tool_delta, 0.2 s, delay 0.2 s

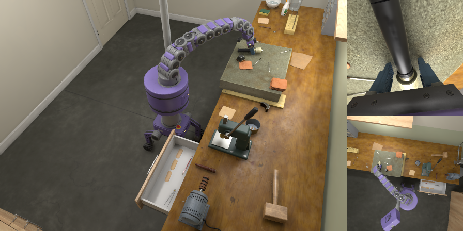R 571 1310 1656, 37 93 -4, 17 -3 99, 56. Base. Camera 2198, -6 79 61, 100 7 0

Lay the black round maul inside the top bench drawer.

R500499501500500500460 B500500500
